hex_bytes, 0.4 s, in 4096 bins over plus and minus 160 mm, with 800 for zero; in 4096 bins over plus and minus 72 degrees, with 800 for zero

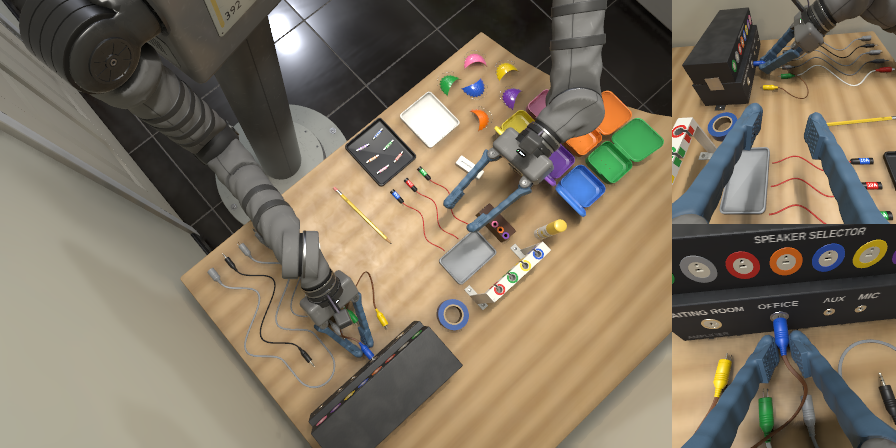R 43 935 -55, 44 64 -63, -76 -12 -64, 12. L 227 812 184, -66 42 -63, -59 24 77, 45. Camera 1747, -1 98 20, 100 1 0

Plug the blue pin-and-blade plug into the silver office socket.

8367FB82E800800800FFA8008007FF800800800A28
